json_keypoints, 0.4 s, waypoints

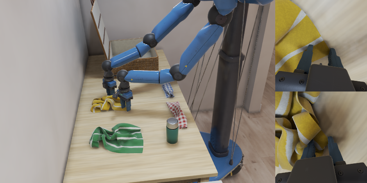R 651 -97 15, 1 0 -100, 54 -84 0, 33. L 565 63 13, 0 0 -100, -59 81 0, 39. Base. Camera 615 1393 926, -8 -85 -52, -99 13 -6
{"right": {"points": [650.4, -97.2, 134.7, 637.1, -74.6, 14.7, 665.4, -119.1, 14.8]}, "left": {"points": [564.3, 63.1, 133.4, 547.5, 86.9, 13.3, 582.0, 39.3, 13.5]}, "base": [0.0, 0.0, 0.000]}

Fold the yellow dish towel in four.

{"right": {"points": [651.2, -97.1, 131.4, 637.4, -74.5, 11.4, 665.8, -119.1, 11.5]}, "left": {"points": [565.2, 63.0, 129.2, 551.6, 81.7, 9.2, 578.5, 44.6, 9.1]}, "base": [0.1, 0.0, 0.000]}
